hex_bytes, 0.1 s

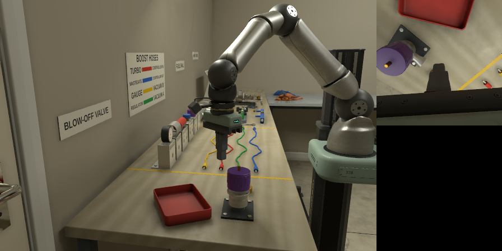R 89 275 799, 0 100 0, -57 0 82, 0. Base. Camera 400, 0 23 97, 100 1 0

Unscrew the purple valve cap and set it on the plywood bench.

8057CE797800801947FF4800800800
